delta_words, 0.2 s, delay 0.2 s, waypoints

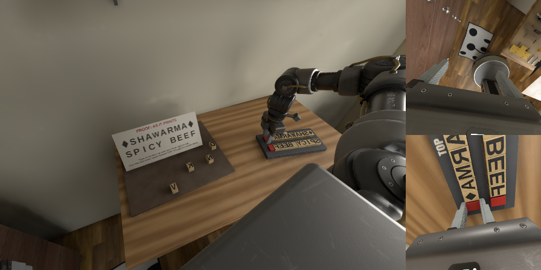R 293 593 530, 0 100 0, 17 0 -99, 29. L -482 540 9, 0 100 0, 82 0 57, 110. Base. Head -35 47. Camera 629, 0 73 68, 100 0 0

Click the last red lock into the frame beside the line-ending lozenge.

R right 1 down 9 tipaway 0 close 10 L right 0 B500500500 E502500
